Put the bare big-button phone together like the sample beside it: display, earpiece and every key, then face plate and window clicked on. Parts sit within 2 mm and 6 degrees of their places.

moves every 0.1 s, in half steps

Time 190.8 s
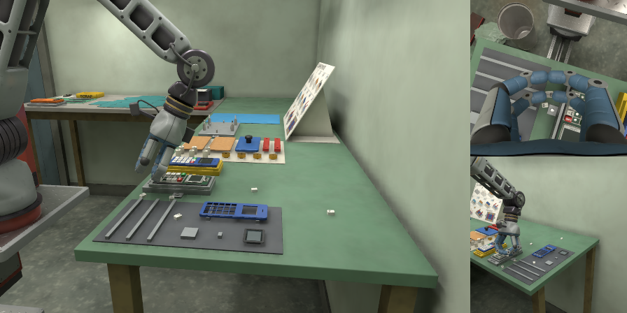C518 R452566422453588491483501599000t518493630i518507629m482513631r482489632e405454429

R513508570502550499500
R508512540503536500500
R504512517503518500500
hold
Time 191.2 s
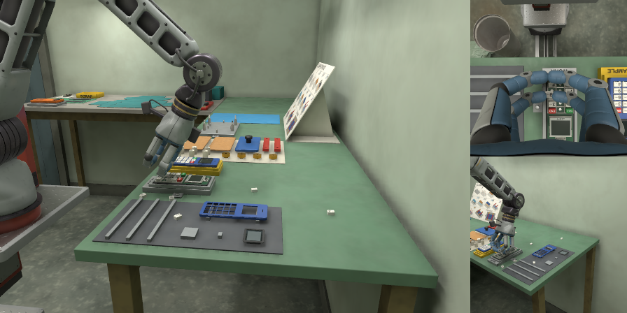C518 R454568432453588504510500600000t518493630i518507629m482513631r482489632e408455430

R498502501500502500500
hold
hold
R500504503500500497500
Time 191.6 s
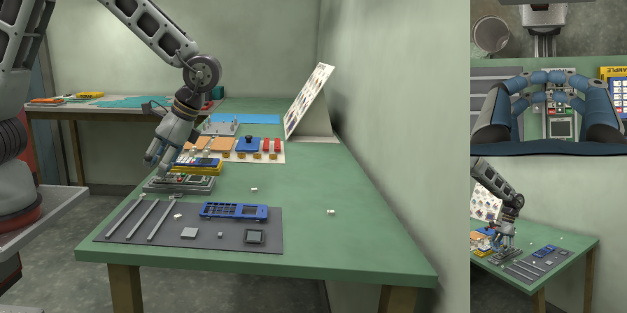C518 R454568432453588505511500599000t518493630i518507629m482513631r482489632e408455430

R498510507
R497514505
R497514503
R500512500
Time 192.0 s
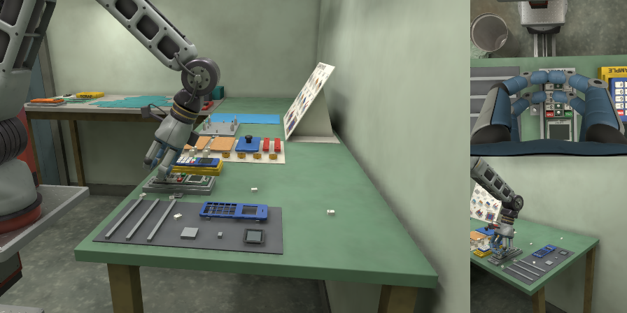C518 R453570433454589505511500599000t518493630i518507629m482513631r482489632e408455431

R500510500
R500508500
hold
hold
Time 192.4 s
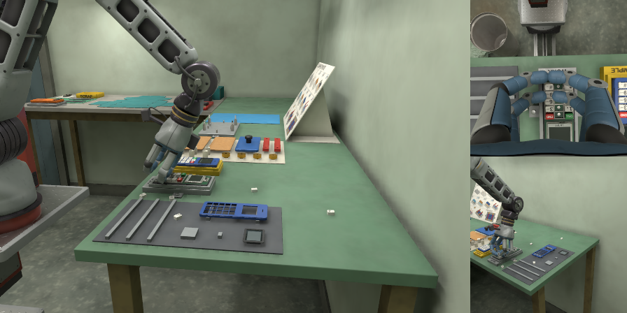C518 R453572433454589505511500599000t518493630i518507629m482513631r482489632e409456431

hold
Rt500499500i500499500m500495498r500504498
Rt500496500i500504500m500498498r500501498
Rt500493501i500508501m500502499r500497499
Rt500493501i500509501m500503499r500496499
Rr500495500
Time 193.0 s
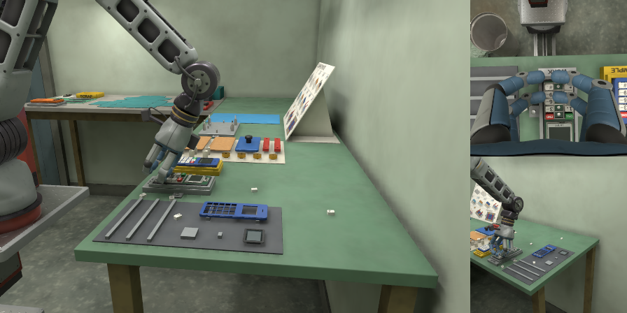C518 R453572433454589505511500599011t518486630i518513630m482514630r482487630e409456431

Rr500497500
Rt500499500r500499500
hold
R502492499
R504480499500498500500
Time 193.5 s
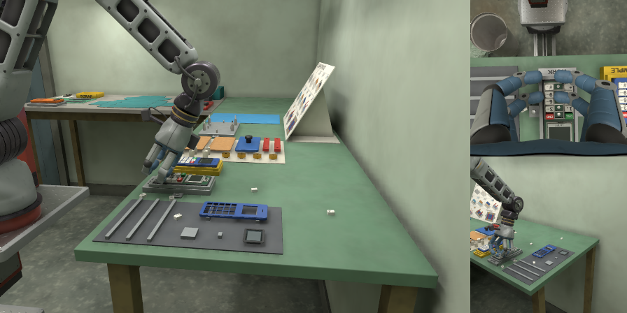C518 R453571433454589505511500599016t518484631i518516631m482516630r482484631e409456431

R520474499500494500500
R546476498500490500500
R578484496500486500500
R604492495500486500500
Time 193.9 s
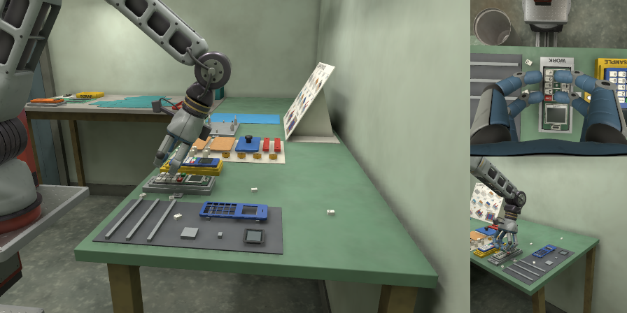C518 R462567433454589502504500600016t518484631i518516631m482516630r482484631e413458431

R620500495500486500500
R622502495500486500500
R622502495500484500500
R618502493500484500500
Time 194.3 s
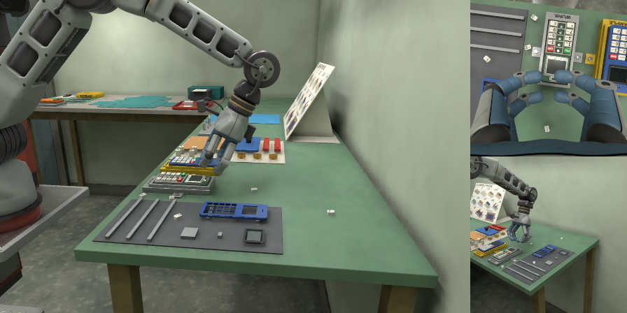C518 R488566431453588497493500600016t518484631i518516631m482516630r482484631e431471432

R604508495500484500500
R584518496500486500500
R557524499499488498500
R527526498499492498500
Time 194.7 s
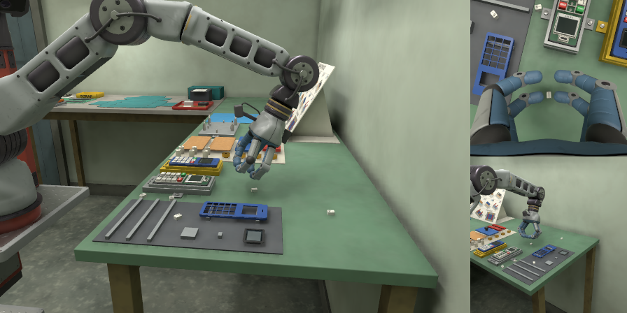C518 R506570430453588492483500599016t518484631i518516631m482516630r482484631e444486433

R507518499500496500500
R502510499500498500500
hold
hold
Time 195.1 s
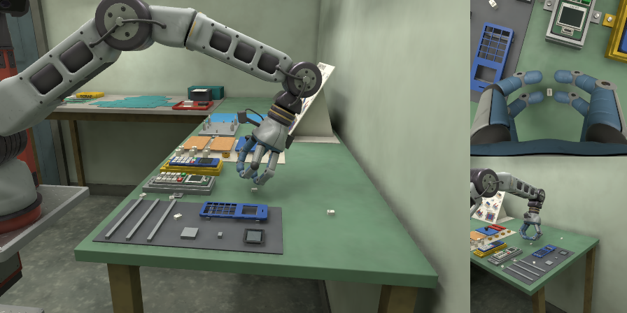C518 R507572430454588491481500598016t518484631i518516631m482516630r482484631e446488433

hold
R500510500
R501520502498500501500
R501524502
R500520500
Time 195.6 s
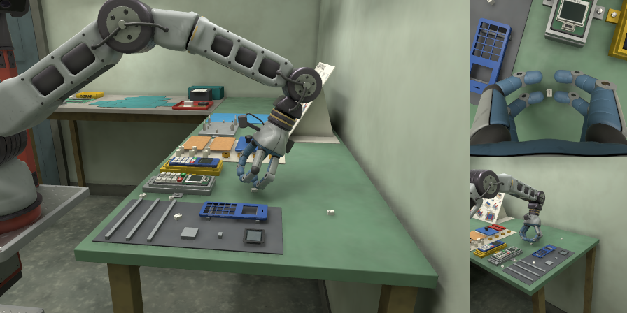C518 R507575430453588491481500598016t518484631i518516631m482516630r482484631e447490433

R499514498
R500510500
hold
R500502500
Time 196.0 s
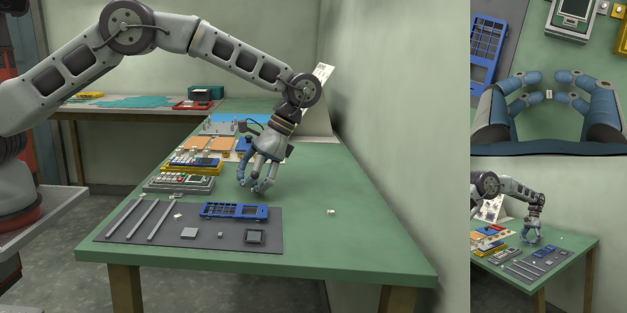C518 R507578430453588491481501598016t518484631i518516631m482516630r482484631e447490433

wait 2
Rt500502500i500498500m500499500r500502500
Rt500505500i500495500m500495500r500505500
Rt500505500r500505500
Rt500504500i500495500m500495500r500505500
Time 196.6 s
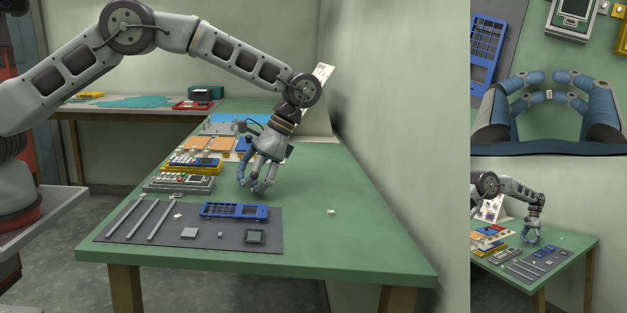C518 R507578430453588491481501598008t518488631i518512631m482512630r482488631e447490433

Rt500503500i500495500m500495500r500505500
Rt500503500i500495500m500495500r500505500
Rt500504500i500495500m500500499r500500499
Rt500504500i500496500m500500499r500500499
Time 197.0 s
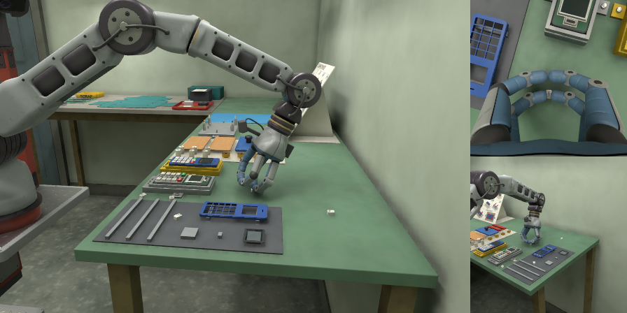C518 R507578430453588491481501598000t518492631i518507631m482510631r482490632e447490433

R500500500t500500499i500499499m500498498r500503498
R500492500t500500498i500497498m500495498r500505498
R498480501500506500500
R493464504500538500500t500502498i500496497m500494497r500506497
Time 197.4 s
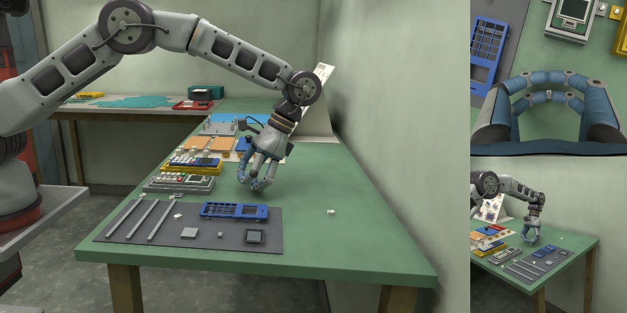C518 R507576430453588491483501598000t518492630i518506630m482510631r482490631e447489433

R479452510502574499500t500501500i500498499m500495498r500505498
R452454515502594499500t500501500
R423462518502598499500
R405480518501598502500
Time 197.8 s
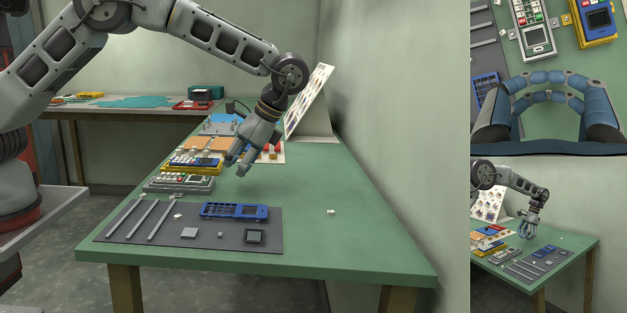C518 R497567434457588519541500591000t518492630i518505630m482510631r482490632e436477427

R397492518501600502500r500505497
R395500516500600500500
R401498514500600500500
R420502511500600500500
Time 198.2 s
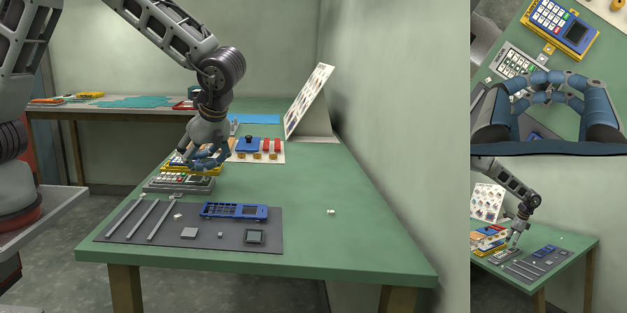C518 R477566438480588543591500541000t518492630i518505630m482510631r482490632e412458423

R438504508500594500500
R461508504500568500500
R480512501500540500500
R494510500500516500500
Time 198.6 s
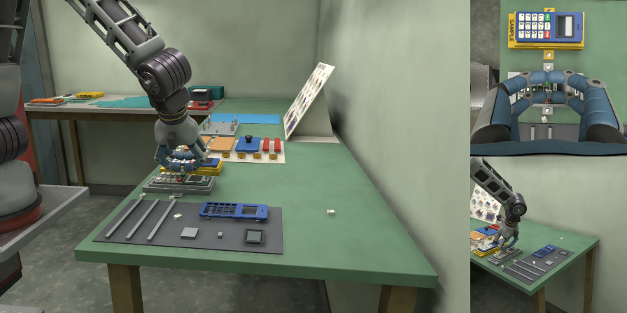C518 R469567439503588547600500493000t518492630i518505630m482510631r482490632e396450424

R497504500500504500500
hold
R500500500
R501500502
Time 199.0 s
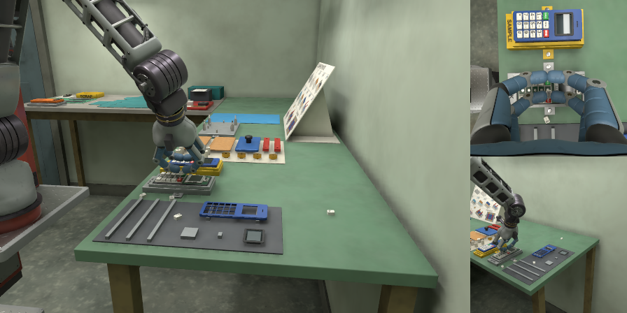C518 R469568439505588547599500489000t518492630i518505630m482510631r482490632e396450424

R500504506
R497508508
R497512505
R498514501
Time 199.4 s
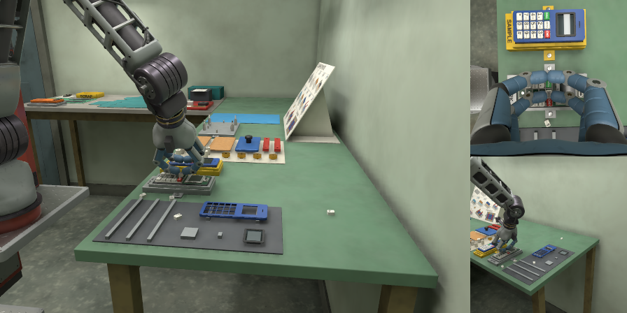C518 R468570441505588546599500489000t518492630i518505630m482510631r482490632e396450424

R500514500
R500510500
R500506500
hold
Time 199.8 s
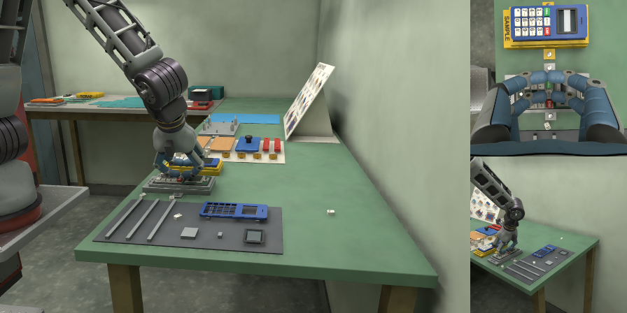C518 R468572441505588547599500489000t518492630i518505630m482510631r482490631e398451424

hold
Ri500499499m500496498r500504498
Rt500498500i500503500m500499499r500501499
Rt500495500i500507500m500502499r500497499
Rt500494500i500508500m500504499r500496499
hold
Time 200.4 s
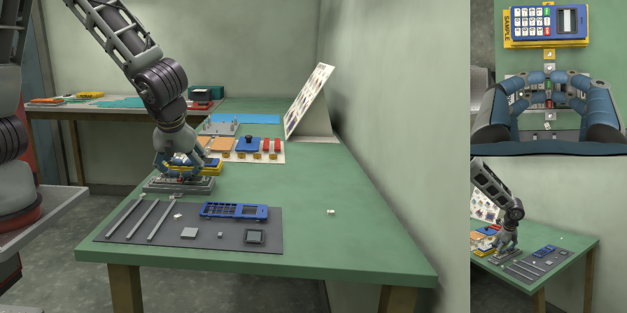C518 R468572441505588546599500489005t518489630i518510630m482511631r482489631e398451424

hold
hold
hold
R500494500500502500500
R502480499500504500500
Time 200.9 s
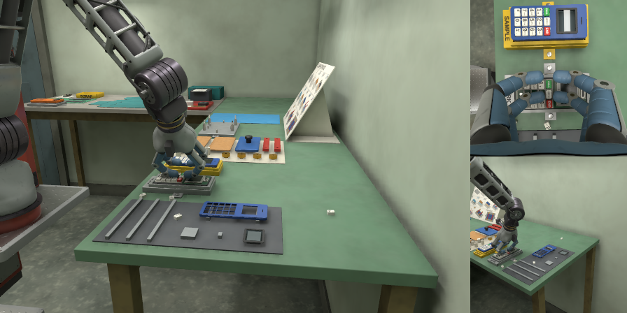C518 R468572441505588547599500489012t518486630i518514630m482514630r482486630e397451424

R503474482500514500500
R508476454500528500500
R512484421501538502500
R516492396500542500500
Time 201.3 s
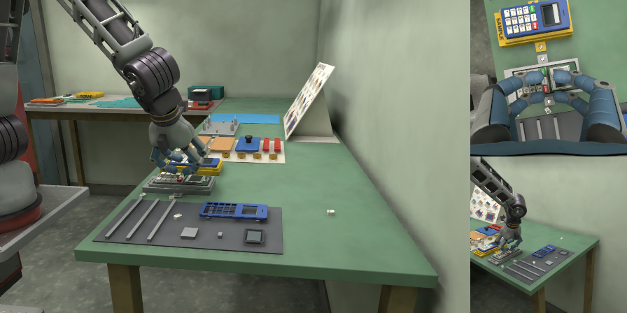C518 R470567432513588545596501472012t518486630i518514630m482514630r482486630e393449422

R517498382500542500500
R517500382500542500500
R515506395499542498500
R512514413499542498500
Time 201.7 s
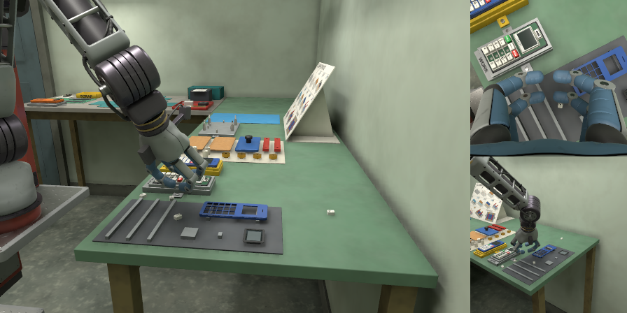C518 R474567408526588540583500444012t518486630i518514630m482514630r482486630e393450415

R507520441497536500500
R505524469498524501500
R502518490500512500500
hold
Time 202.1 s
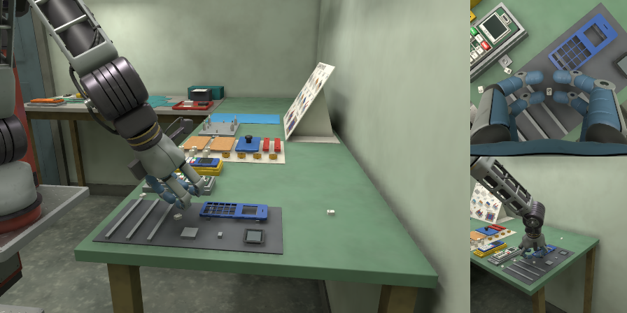C518 R475571399533588534571501430012t518486630i518514630m482514630r482486630e394451412

hold
hold
R501512502t500499500i500501500m500501500r500499500
R501522502
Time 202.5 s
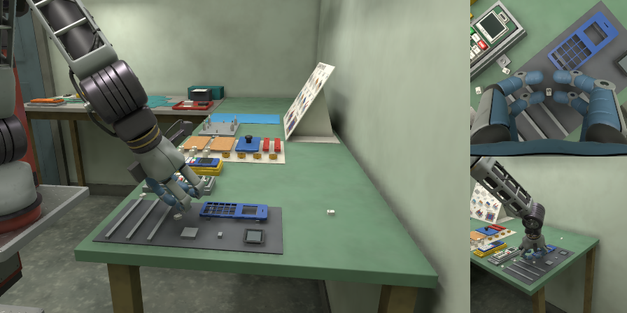C518 R475573400533588534571500430013t518485630i518515630m482515630r482486631e394451411

R500524500r500499500
R500518500
R500514500
R500510500
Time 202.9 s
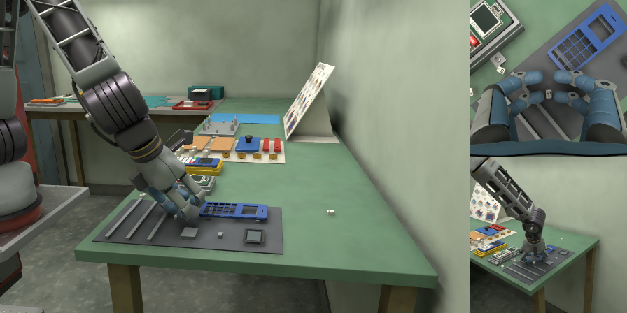C518 R475576400533588534571500430014t518485630i518515630m482515630r482485631e397453410

hold
R500502500
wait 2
Rt500503500i500497500m500497500r500503500
Rt500505500i500495500m500495500r500505500
Rr500505500
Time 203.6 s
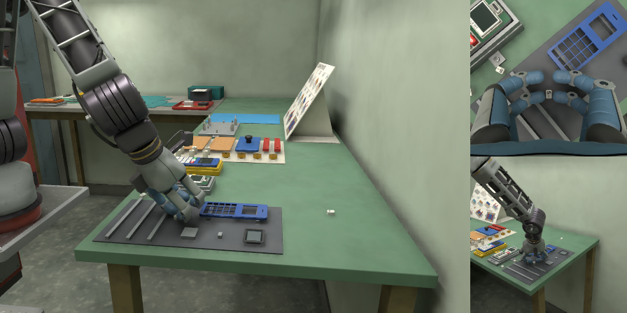C518 R475577400533588534571500430011t518487630i518514630m482514630r482486631e397453410

Rt500504500i500495500m500495500r500505500
Ri500495500m500495500r500505500
Rt500503500i500495500m500499500r500501500
Rt500503500i500495500m500500499r500500499
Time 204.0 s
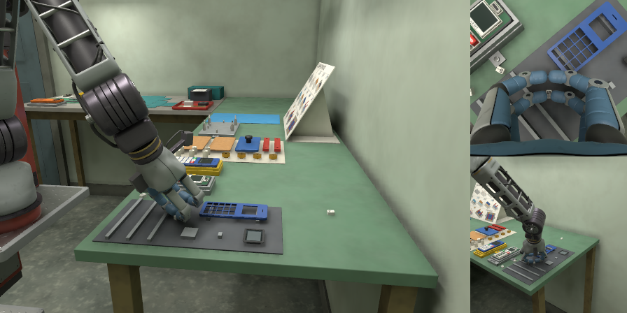C518 R475577400533588534571500430000t518492630i518507630m482510632r482490632e397453410

Rt500504500i500497500
R500496500t500500499i500499499m500497498r500504498
R500488500t500500499i500497498m500495498r500505498
R498474504500494500500
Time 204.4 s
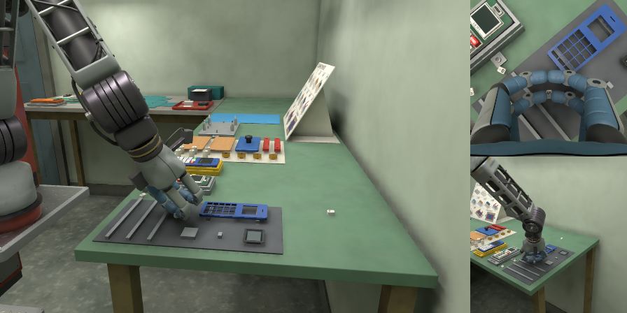C518 R475576400533588534571500430000t518492630i518506631m482511631r482490631e397452410

R495460512500480500500t500501499
R489454533500470500500
R481460561500466500500
R477476586500464500500
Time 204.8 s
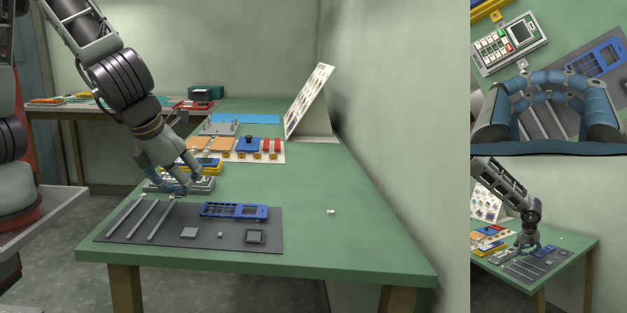C518 R472567409525588540584500446000t518492630i518505630m482510631r482490631e392450414

R473490600500462500500
R471498604500464500500
R470500603500464500500
R473500592500464500500
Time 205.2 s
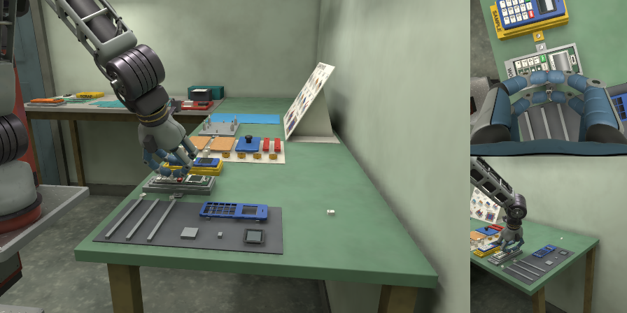C518 R466566430514589544595499470000t518492630i518505630m482510631r482490631e389448421

R476502576500464500500
R483506554500470500500
R491512529503480500500
R496512511503490500500
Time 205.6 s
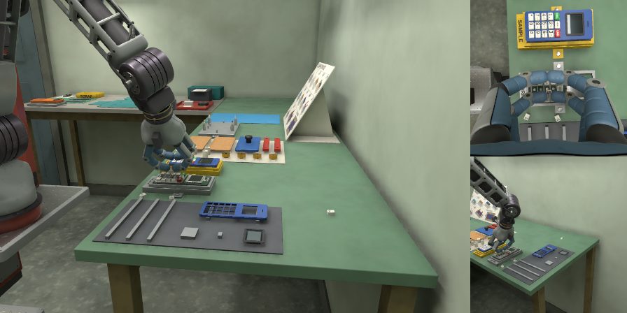C518 R463568440506588547599499488000t518492630i518505630m482510631r482490631e390448425

R498506504
hold
hold
hold
R498504504
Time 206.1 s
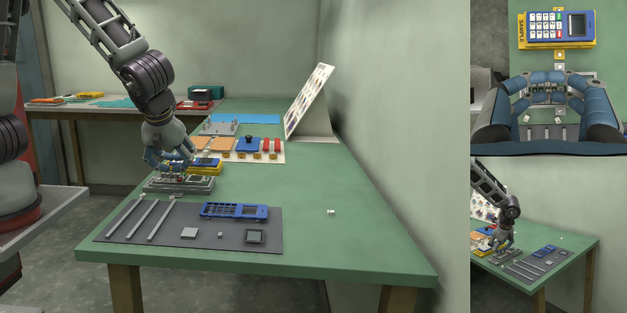C518 R462568440506588547599499489000t518492630i518505630m482510631r482490631e391448425

R498508507500498503500
R497512505
R498514501
R500514500
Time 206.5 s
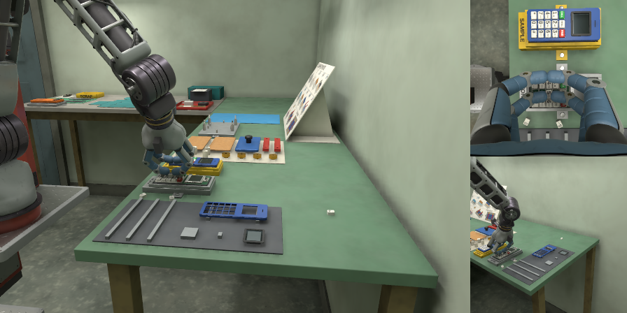C518 R462571441504588547600501490000t518492630i518505630m482510631r482490631e392449425

R502512499
hold
R500502500
hold
hold
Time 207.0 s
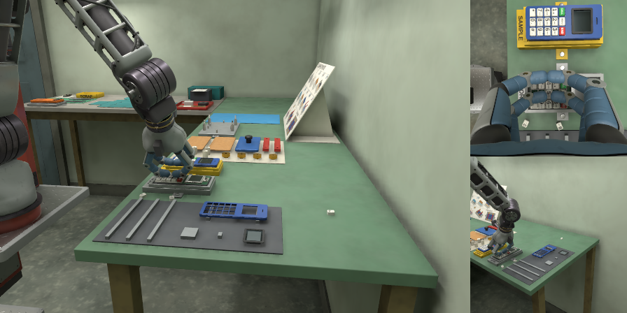C518 R462572441504588547599501490000t518492630i518505630m482510631r482490631e394449424

hold
Ri500499499m500496498
Rt500498500i500502499m500498498r500502498
Rt500495500i500506500m500502499r500498499
Rt500494500i500508500m500504499r500496499
Rm500504500
hold
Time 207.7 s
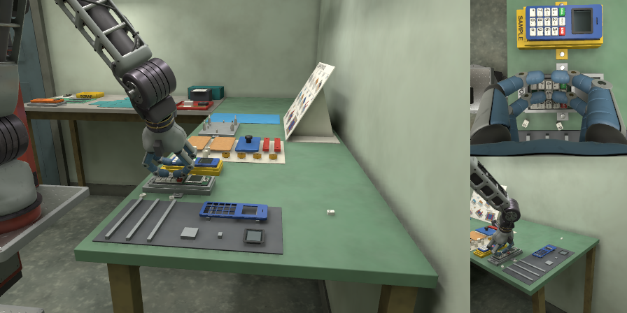C518 R462572441504588547599501490010t518486630i518512630m482513630r482487630e394449424

R500498500
R500496500
R500492500
R500488500500496500500
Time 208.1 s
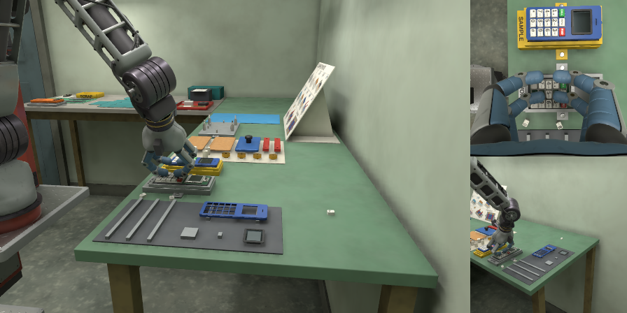C518 R462571441504588547600501490012t518486630i518514630m482514630r482486630e393449424

R495484497500478500500
R485482492500444500500
R476484484500416500500
R472490479500406500500
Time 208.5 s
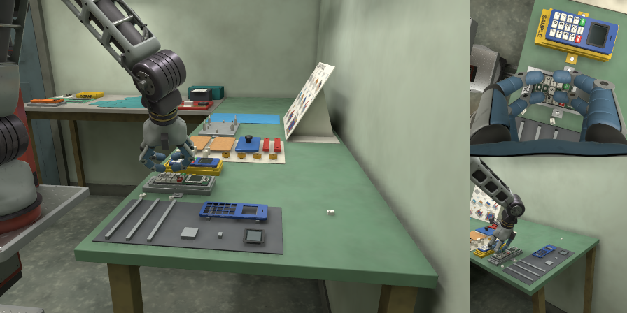C518 R460568440492588546599500517012t518486630i518514630m482514630r482486630e396450424

R471494475500404500500
R471496472498404501500
R471498472498402501500
R474500470498404501500
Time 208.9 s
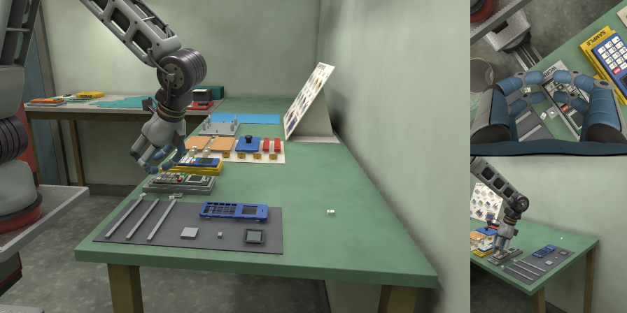C518 R452566433462588527558500581012t518486630i518514630m482514630r482486630e402452426

R475502468498404501500
R478502469500404500500
R480504470500404500500
R481506469498404501500
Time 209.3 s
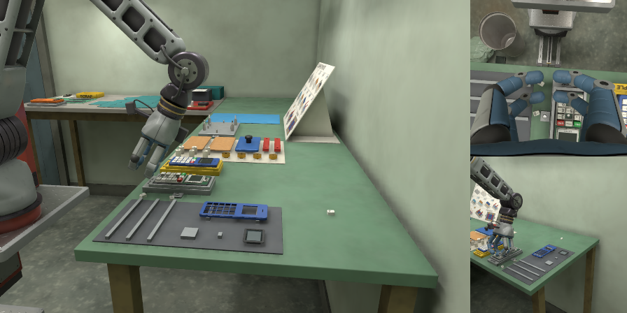C518 R447567426453588497493500600012t518486630i518514630m482514630r482486630e402452430

R485510471498404501500
R491512474500404500500
R496516480500410500500
R500516487499426498500
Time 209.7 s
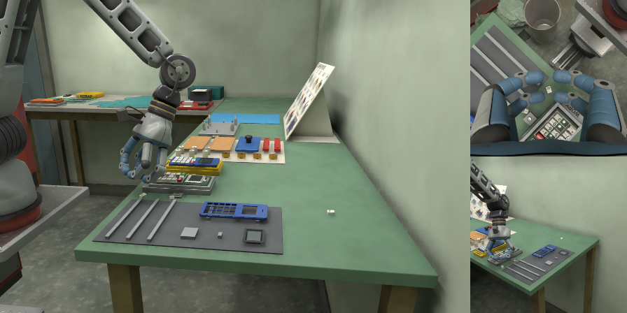C518 R445570419465588468431500573012t518486630i518514630m482514630r482486630e397450434

R502514493499448498500
R502510499500474500500
R503508500
R500504500
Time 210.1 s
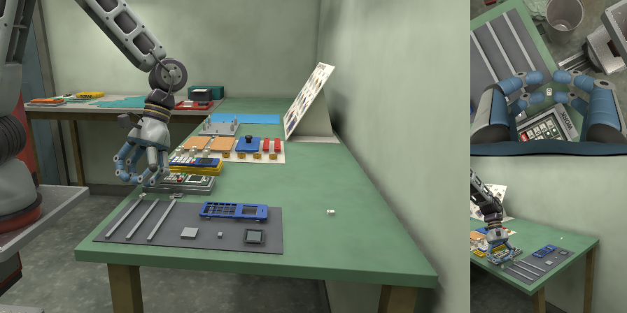C518 R445572418474588461416500554012t518486630i518514630m482514630r482486630e395450435

hold
hold
hold
R500510500t500499500i500502500m500501500r500499500
R500520500498500501500
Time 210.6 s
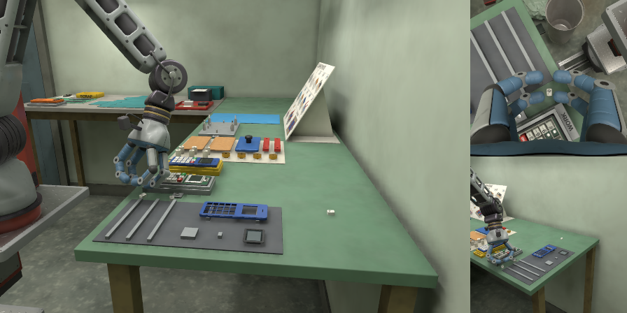C518 R445573418474588461416500555013t518485630i518515630m482515630r482485630e395450435

R500524500
R500520500r500499500
R500514500
R500510500
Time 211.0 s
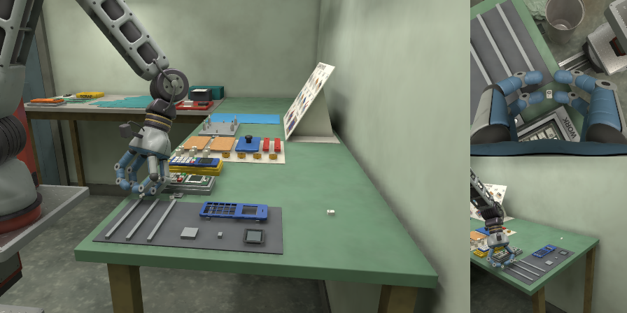C518 R445577418474588460416500555015t518485630i518516630m482515631r482485630e399451436

hold
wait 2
Rt500503500i500497500m500497500r500503500
Rt500505500i500495500m500495500r500505500
hold
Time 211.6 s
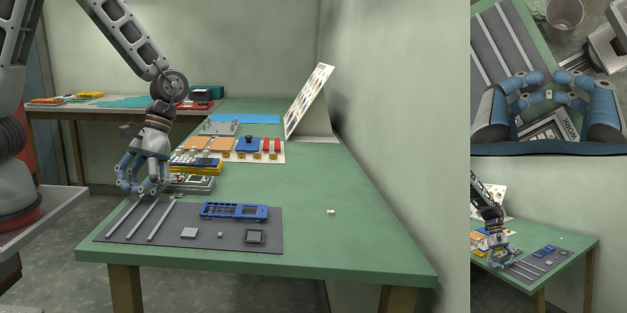C518 R445577418474588460416500555010t518488630i518514630m482513631r482487631e399451436

Rt500503501i500495500m500495500r500505500
Rt500503501i500495500m500495500r500505500
Rt500503500i500495500m500498500r500502500
Rt500504500i500495500m500500499r500500499
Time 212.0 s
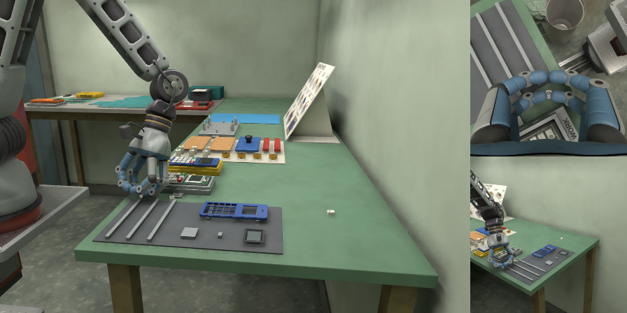C518 R445577418474588460416500555000t518492631i518508630m482510632r482490632e399451436

Rt500504500r500500499
Rt500500499i500498499m500495498r500505498
R500498500t500500498i500498498m500495498r500505498
R500494500
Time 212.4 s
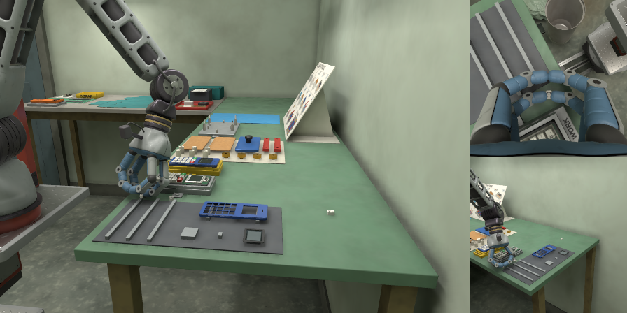C518 R445577418474588460416500555000t518493631i518506631m482510631r482490631e399451436

R500488500
R498484501500518500500
R497478505500552500500
R495476510500580500500
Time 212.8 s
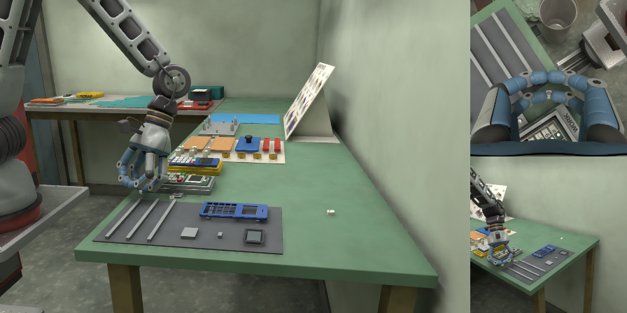C518 R445574419468588465426500567000t518492630i518506630m482510631r482490631e399451435

R495474512500594500500
R497476518500598500500
R501476523502600499500
R505480527502600499500
